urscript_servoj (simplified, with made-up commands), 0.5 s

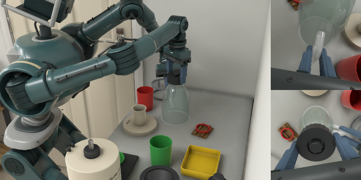R joints 106 -13 -92 52 -75 95 -157, 480 121 193, 0 0 -100, -67 74 0, 71. L joints 127 -12 147 109 86 75 -151, 456 209 83, 19 -64 -74, -96 -28 0, 16. Torso joints 314. Base. Camera 535 -954 697, -18 87 -46, 98 18 -4
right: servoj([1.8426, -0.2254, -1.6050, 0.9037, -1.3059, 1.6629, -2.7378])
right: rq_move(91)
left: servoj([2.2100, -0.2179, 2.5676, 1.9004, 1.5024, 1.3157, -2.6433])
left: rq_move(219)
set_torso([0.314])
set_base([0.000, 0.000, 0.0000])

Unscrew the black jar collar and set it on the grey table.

right: servoj([1.8460, -0.2295, -1.5989, 0.8944, -1.3074, 1.6706, -2.7936])
right: rq_move(114)
left: servoj([2.2095, -0.2176, 2.5665, 1.8982, 1.4986, 1.3174, -2.6373])
left: rq_move(254)
